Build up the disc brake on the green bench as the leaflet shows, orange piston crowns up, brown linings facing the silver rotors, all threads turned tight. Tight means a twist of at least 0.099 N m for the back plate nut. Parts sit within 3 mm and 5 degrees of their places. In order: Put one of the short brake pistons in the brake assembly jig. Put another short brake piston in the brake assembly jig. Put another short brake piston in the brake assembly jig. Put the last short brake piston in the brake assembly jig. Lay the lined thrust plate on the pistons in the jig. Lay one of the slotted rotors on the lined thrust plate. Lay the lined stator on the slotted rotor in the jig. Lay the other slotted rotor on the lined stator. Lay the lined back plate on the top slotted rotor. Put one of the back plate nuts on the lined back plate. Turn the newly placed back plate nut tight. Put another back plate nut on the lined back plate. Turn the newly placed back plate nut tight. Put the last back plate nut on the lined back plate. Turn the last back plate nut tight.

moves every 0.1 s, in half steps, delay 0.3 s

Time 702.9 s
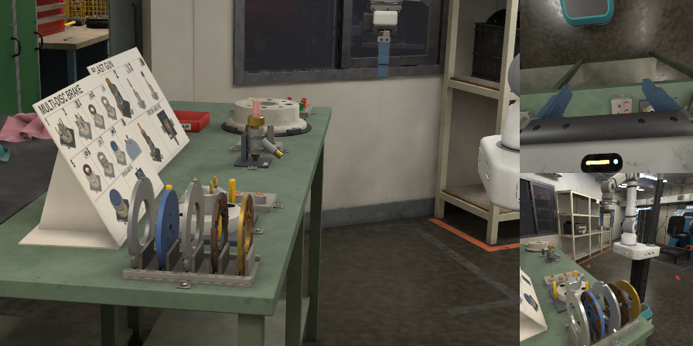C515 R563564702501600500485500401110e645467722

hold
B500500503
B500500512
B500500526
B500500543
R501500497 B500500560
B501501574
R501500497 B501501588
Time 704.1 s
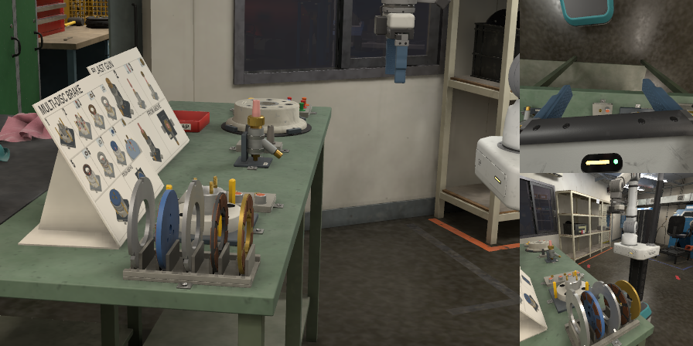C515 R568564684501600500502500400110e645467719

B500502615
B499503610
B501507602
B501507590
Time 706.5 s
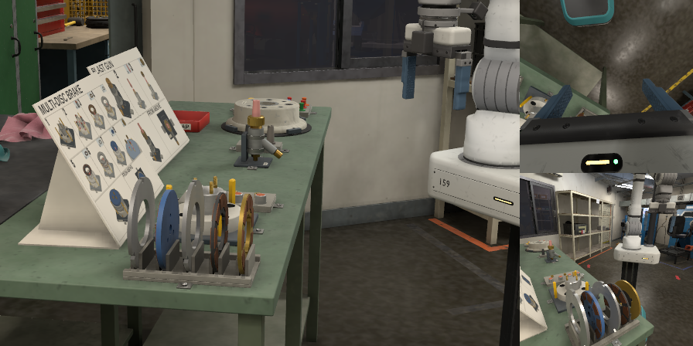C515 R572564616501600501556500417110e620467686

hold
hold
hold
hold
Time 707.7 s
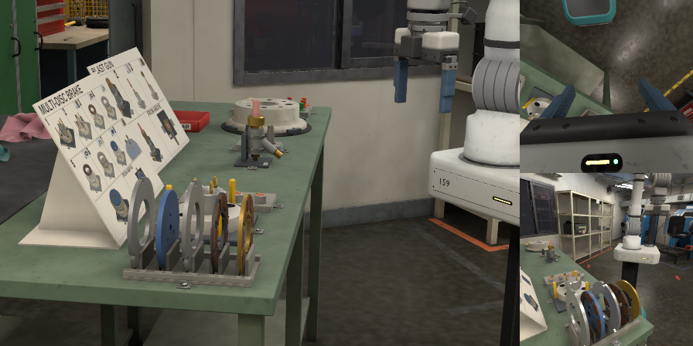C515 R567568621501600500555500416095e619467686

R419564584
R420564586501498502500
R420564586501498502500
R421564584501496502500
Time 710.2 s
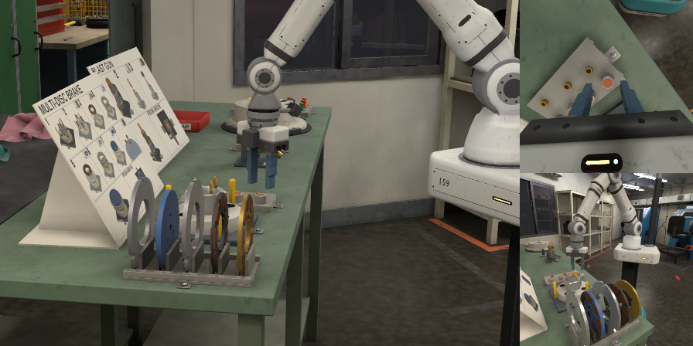C515 R500623692499600500572501431042e558491693

R500518500500498500460
R500510500500500500460
R500504500501500502460
R500500500501500502466
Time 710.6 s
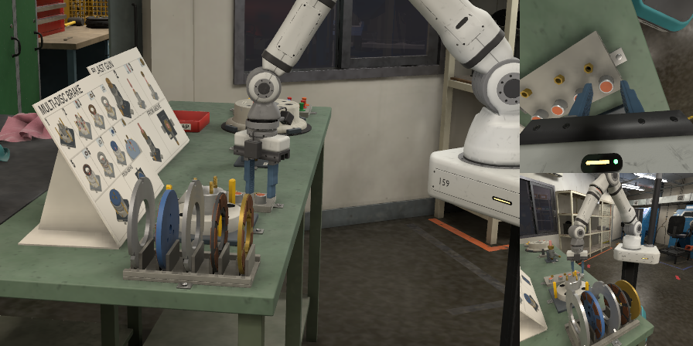C515 R500629691500600500585500447042e555494692

R501498502500500500500
hold
hold
hold
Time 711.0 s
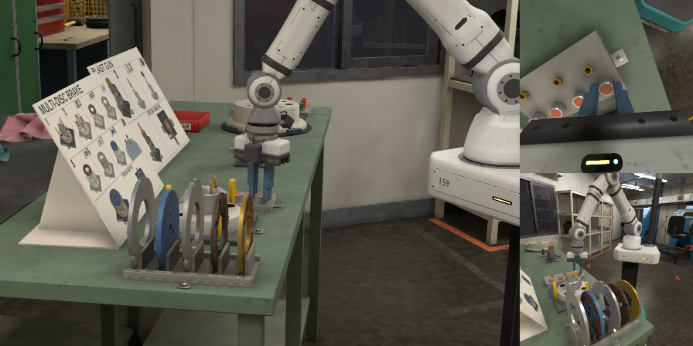C515 R500630691499600500585501447023e554495692

R500482500
R498464496
R491440482500506500500
R479428461500516500500
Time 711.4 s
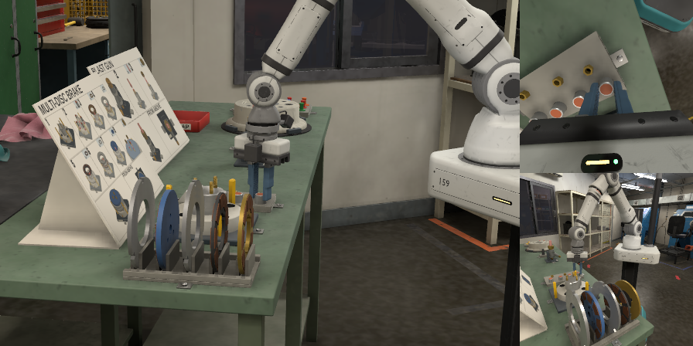C515 R500630691499600500585501447022e554495692

R461422434500526500500
R451426415499532498500
R449434409499534498500
R451446415499532498500
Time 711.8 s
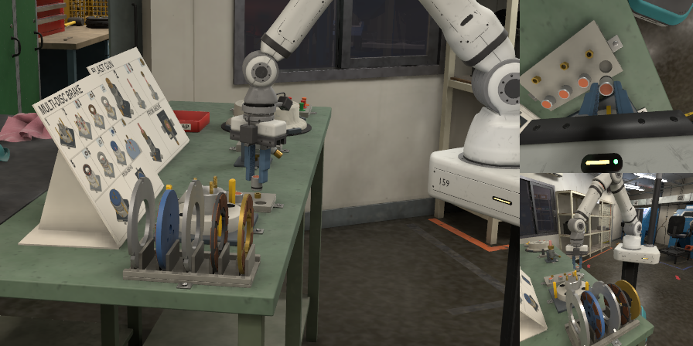C515 R497617686499600500581501441022e559490690

R463476434498526501500
R473508453498518501500
R485544474498510501500
R492564488500504500500
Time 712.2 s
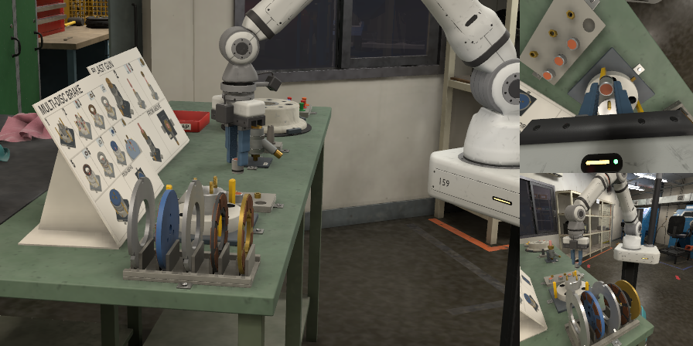C515 R486605668500600501565500424022e560490682

R499560498
R500542500
R501520502
hold
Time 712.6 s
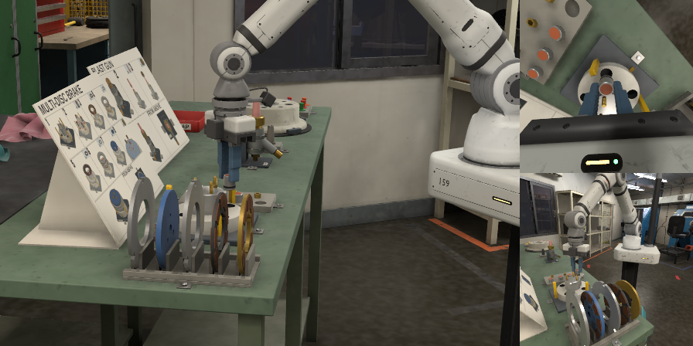C515 R484614663500600500560500420022e555496679

hold
hold
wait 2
R502502499
R502504499
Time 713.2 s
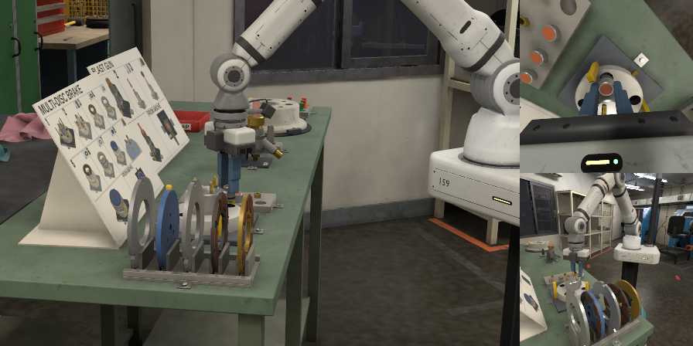C515 R484618664500600500560500420022e552498678

R502508499
R501510502
R501512502
R500512500
R500512500
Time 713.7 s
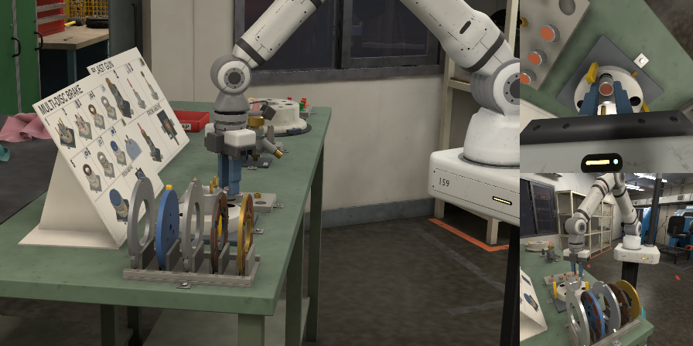C515 R484619663500600500560500420022e552499678

R500510500
R500510500
R500510500
R500512500
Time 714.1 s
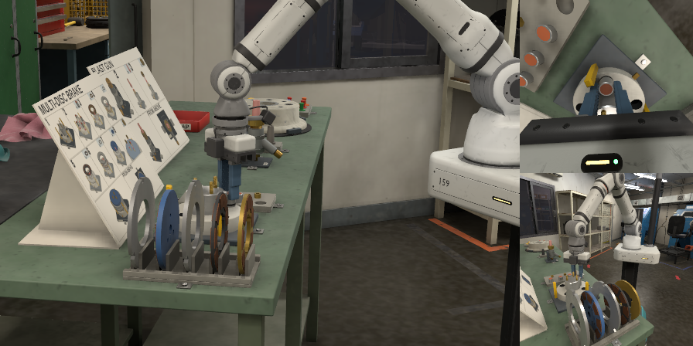C515 R484622664500600500560500420022e551500678

R500512500
R503510501
R500508500
hold
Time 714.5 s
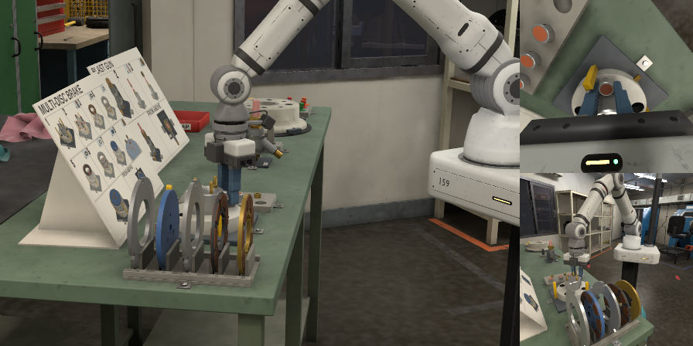C515 R484624664500600500560500420022e550501678

R500502500
hold
hold
R500500500500500500510
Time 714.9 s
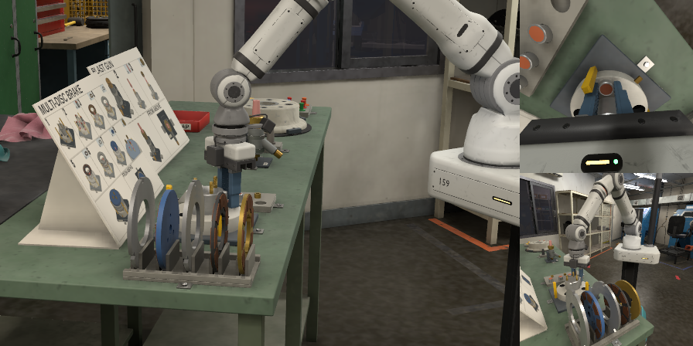C515 R484626664500600500560500420022e549502677

R500500500500500500509
hold
hold
hold
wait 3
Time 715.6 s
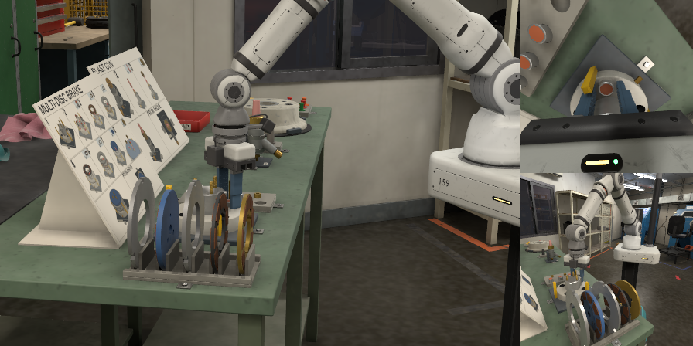C515 R484626664500600501560500420031e549502677

R503490501
R502476504500500500511
R495454518
R490438538
R482428562
R478436578
R476466583
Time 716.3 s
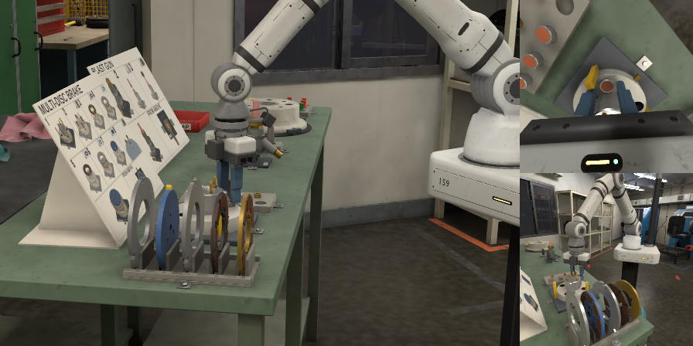C515 R484621665500600501560500420031e551500679

R479504579
R478540573500500500500
R479560566
R485558552
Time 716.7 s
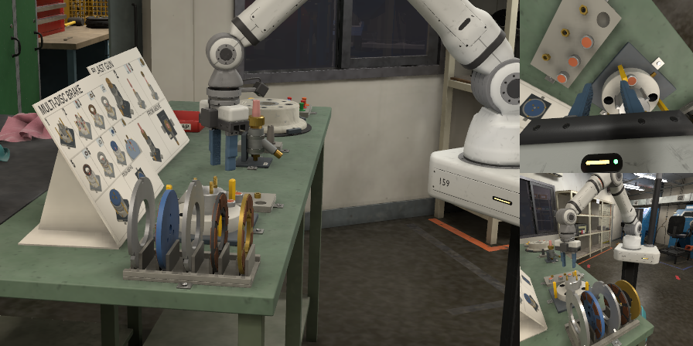C515 R480609679500600500560500420042e554495687

R491542536
R495520518
hold
hold
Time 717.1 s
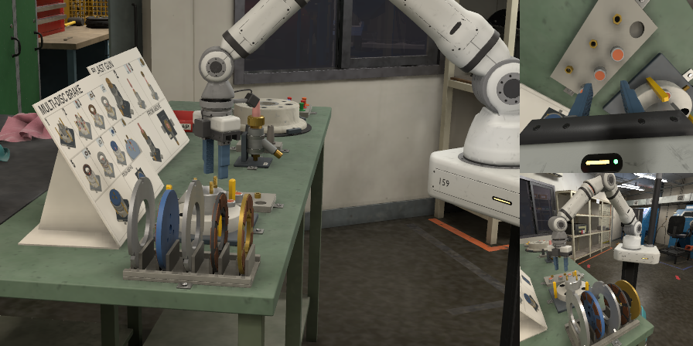C515 R476619693500600500560500420042e548502693

hold
hold
R502508499
R502516499
R501528497
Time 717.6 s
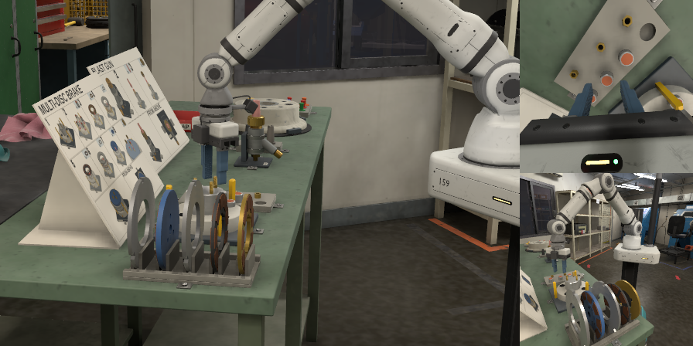C515 R475622695500600500560500420042e547503694

R499534498
R499532498
R500522500
R502512499
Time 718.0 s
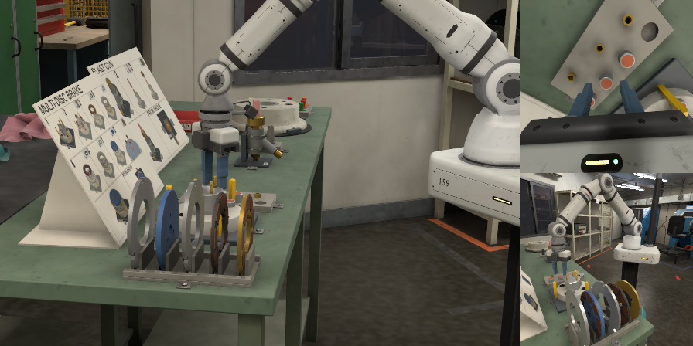C515 R475626694500600500560500420042e545505694

hold
R500500500
R500498500500500500460
R501498502500500500460
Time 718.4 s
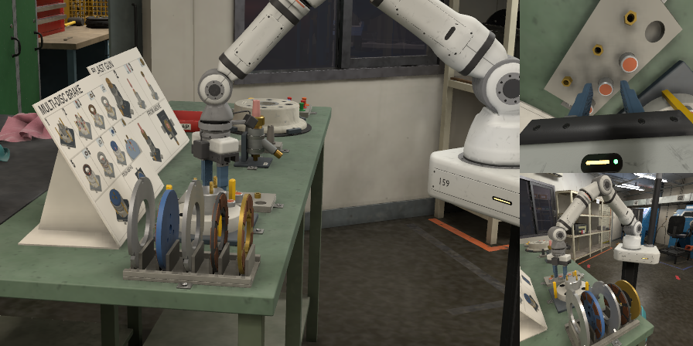C515 R475630694500600500560500420042e543508694

R500500500500500500460
R500500500500500500465
hold
hold
hold
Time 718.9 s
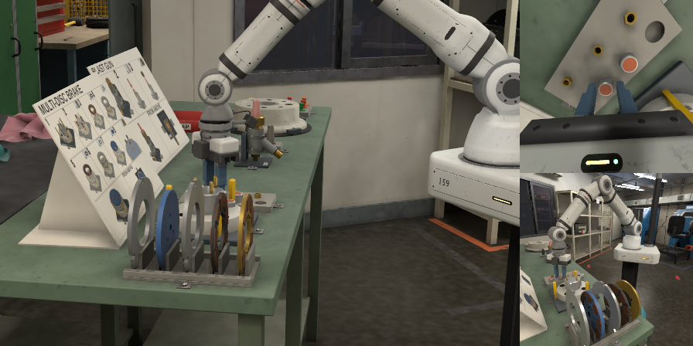C515 R475630694500600500560500420026e543508694

hold
R500484500
R499466498
R497442484
R491426464
R483418437
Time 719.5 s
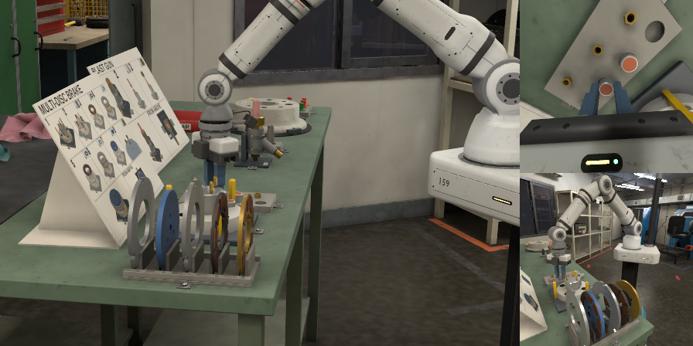C515 R475629694500600500560500420022e544507694

R476418416
R475426403
R474434401
R475450403
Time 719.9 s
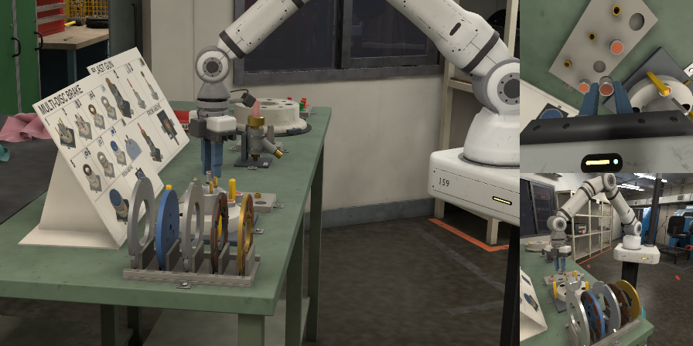C515 R473615688500600500560500420022e548501691

R473466404
R475488408
R477508418
R483528437
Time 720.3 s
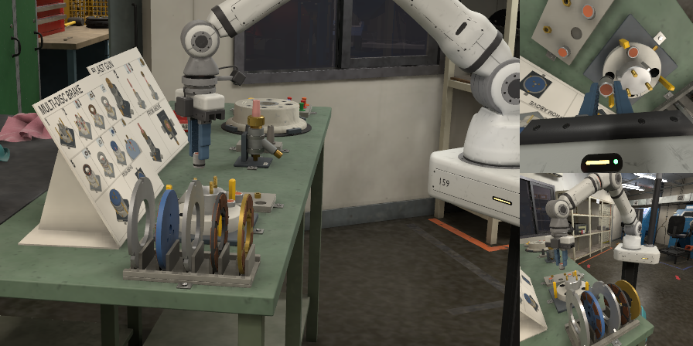C515 R468602668500600500560500420022e550501681

R488544457
R493562477
R497568490
R499558498
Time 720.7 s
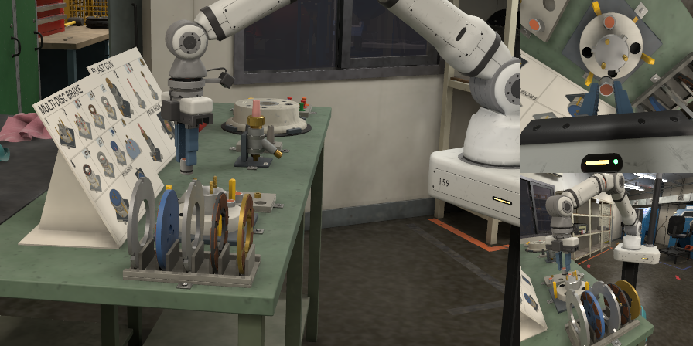C515 R463603651500600501560500420022e546507673

R500540500
R500518500
hold
R501498502
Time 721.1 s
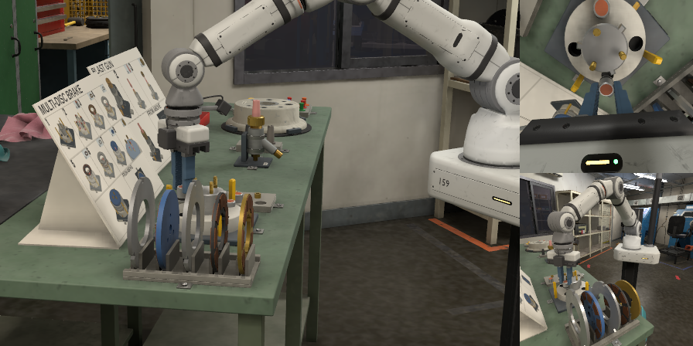C515 R462615648500600500560500420022e542514670

hold
hold
R502502499
R504504498
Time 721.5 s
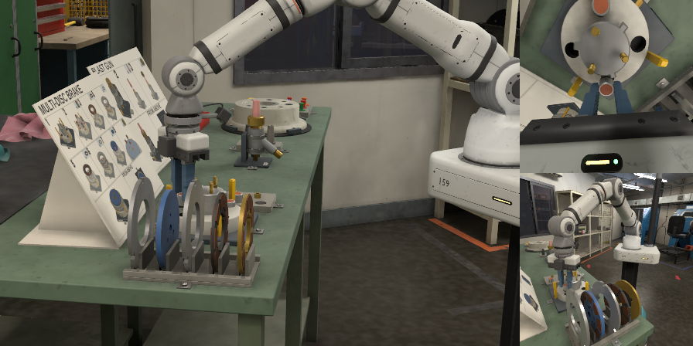C515 R462618648500600500560500420022e541515670

R504506498
R504506500
R503510501
R502510499
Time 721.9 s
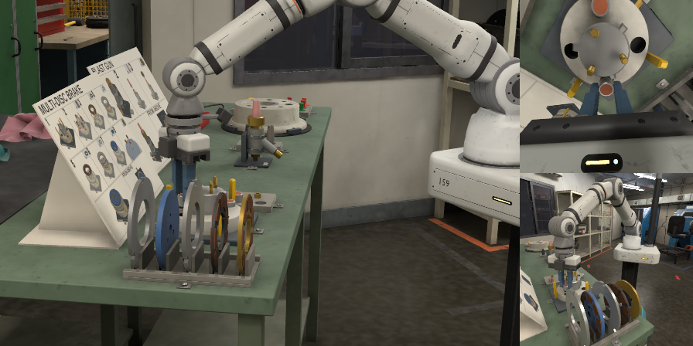C515 R463618648500600500560500420022e541515670

R500510500
R500510500
R501510502
R500510500
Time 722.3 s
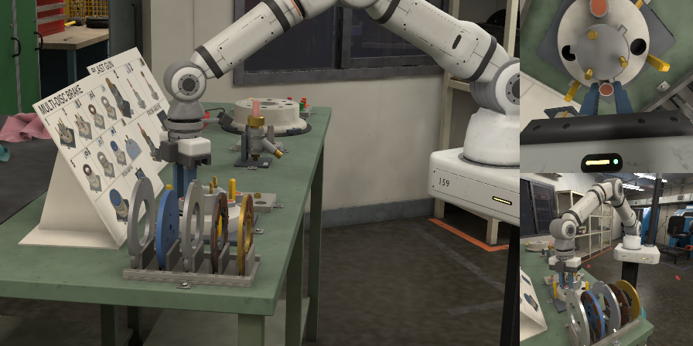C515 R463620648500600500560500420022e541516670

R501512502
R501512502
R503510501
R502510499
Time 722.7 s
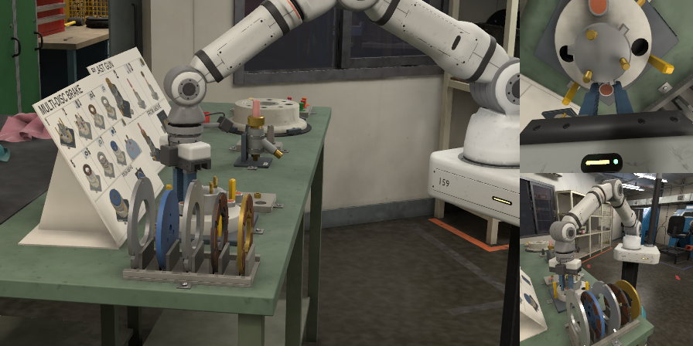C515 R463622648500600500560500420022e541517670

R500510500
R501508502
R501504502
hold
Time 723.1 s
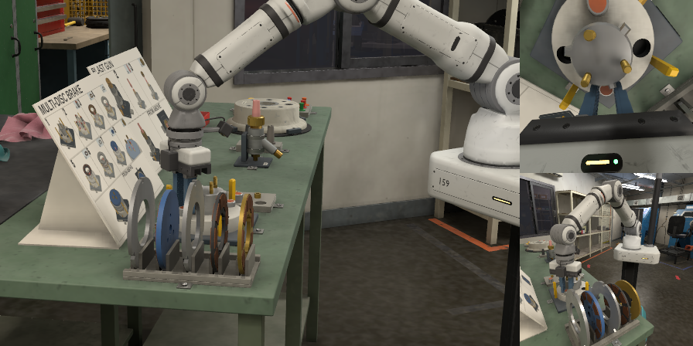C515 R463625648500600500560500420022e540518670

hold
R500500500500500500510
R500500500500500500509
hold
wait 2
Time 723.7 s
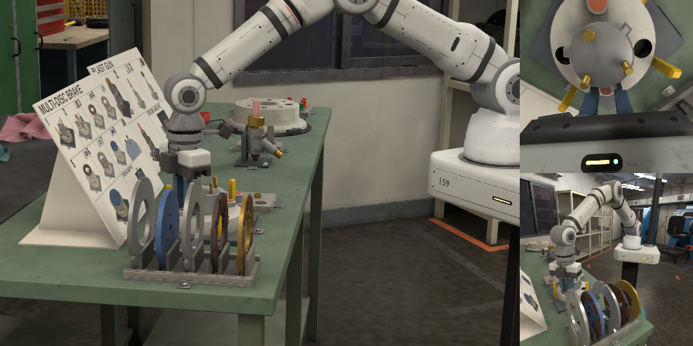C515 R463626648500600500560500420022e540518670

hold
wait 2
R503492501
R503482501
R500464500500502500500
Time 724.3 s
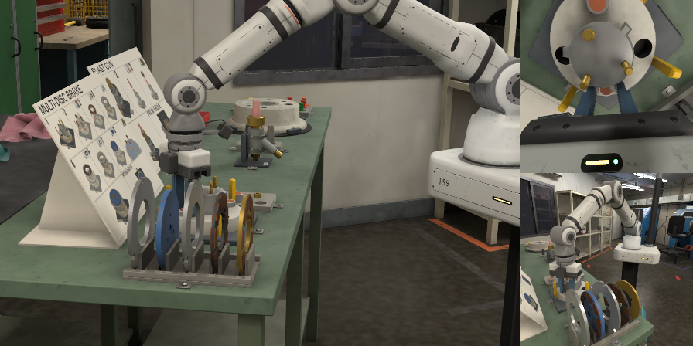C515 R463626648500600500560500420031e540518670

R498448501500504500511
R499436507500512500500
R502434517500524500500
R502444537499540498500
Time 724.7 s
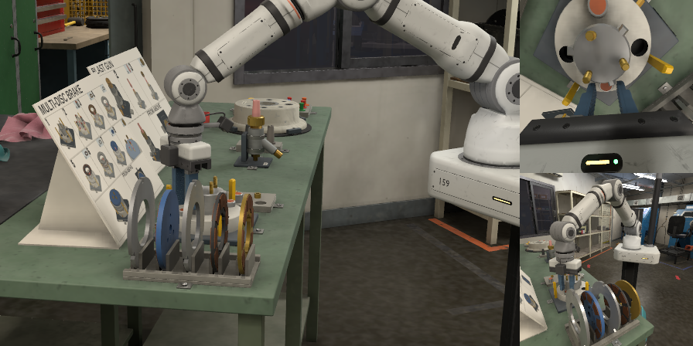C515 R463621648500600500559500419031e541516670

R501460555499556498500
R499480579500572500500
R499496594500582500500
R498510599500586500500
